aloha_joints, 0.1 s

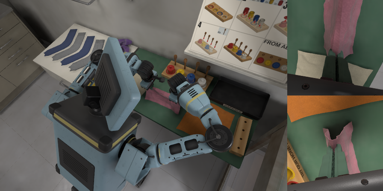R joints 153 52 -107 119 102 -86 156, 468 -238 914, 10 -1 -99, -99 4 -10, 2. L joints 132 5 -82 93 92 -98 -4, 470 -53 912, 12 1 -99, -99 4 -12, 2. Torso joints 289. Base. Camera 22 -441 1813, 35 38 -85, 54 -83 -15
[2.309, 0.081, -1.439, 1.624, 1.598, -1.709, -0.062, 0.02, 2.673, 0.915, -1.863, 2.078, 1.788, -1.493, 2.726, 0.02, 0.289, 0.000, 0.000, 0.000]

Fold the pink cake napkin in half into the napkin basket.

[2.351, 0.090, -1.433, 1.668, 1.559, -1.708, -0.031, 0.03, 2.650, 0.943, -1.767, 2.124, 1.721, -1.526, 2.758, 0.00, 0.289, 0.000, 0.000, 0.000]
